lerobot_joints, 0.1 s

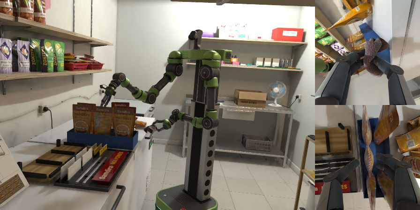R joints -9 45 81 10 -80 133, 784 -132 1146, 32 -27 -91, -65 -76 0, 37, tips 0 -28 145, 12 27 146, -12 26 146. L joints -79 -13 109 -49 -91 42, 351 -101 952, 94 -31 -14, 4 52 -85, 1, tips 0 13 145, 12 -6 147, -12 -5 146. Torso joints 680. Base. Camera 1457 1576 1477, -55 -82 -17, -83 55 6
{"right_j1.pos": -9.3, "right_j2.pos": 44.7, "right_j3.pos": 80.6, "right_j4.pos": 10.0, "right_j5.pos": -80.3, "right_j6.pos": 132.8, "right_grip.pos": 30, "right_thumb_x.pos": 0.0, "right_thumb_y.pos": -28.0, "right_thumb_z.pos": 145.5, "right_index_x.pos": 11.5, "right_index_y.pos": 26.7, "right_index_z.pos": 146.5, "right_middle_x.pos": -11.5, "right_middle_y.pos": 26.4, "right_middle_z.pos": 146.4, "left_j1.pos": -79.3, "left_j2.pos": -13.3, "left_j3.pos": 108.7, "left_j4.pos": -49.1, "left_j5.pos": -90.9, "left_j6.pos": 42.3, "left_grip.pos": 1, "left_thumb_x.pos": 0.0, "left_thumb_y.pos": 12.6, "left_thumb_z.pos": 145.4, "left_index_x.pos": 11.5, "left_index_y.pos": -6.0, "left_index_z.pos": 146.7, "left_middle_x.pos": -11.5, "left_middle_y.pos": -4.6, "left_middle_z.pos": 146.5, "t1.pos": 680.4, "forward.pos": 0.0, "left.pos": 0.0, "turn_left.pos": 0.0}

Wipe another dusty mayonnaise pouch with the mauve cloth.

{"right_j1.pos": -9.4, "right_j2.pos": 41.7, "right_j3.pos": 79.2, "right_j4.pos": 10.1, "right_j5.pos": -76.0, "right_j6.pos": 132.1, "right_grip.pos": 25, "right_thumb_x.pos": 0.0, "right_thumb_y.pos": -26.0, "right_thumb_z.pos": 145.5, "right_index_x.pos": 11.5, "right_index_y.pos": 25.7, "right_index_z.pos": 146.5, "right_middle_x.pos": -11.5, "right_middle_y.pos": 25.4, "right_middle_z.pos": 146.4, "left_j1.pos": -79.3, "left_j2.pos": -13.3, "left_j3.pos": 108.7, "left_j4.pos": -49.1, "left_j5.pos": -91.0, "left_j6.pos": 42.2, "left_grip.pos": 0, "left_thumb_x.pos": 0.0, "left_thumb_y.pos": -10.3, "left_thumb_z.pos": 133.8, "left_index_x.pos": 11.5, "left_index_y.pos": 13.2, "left_index_z.pos": 136.9, "left_middle_x.pos": -11.5, "left_middle_y.pos": 12.9, "left_middle_z.pos": 138.1, "t1.pos": 680.5, "forward.pos": 0.1, "left.pos": 0.0, "turn_left.pos": 0.0}
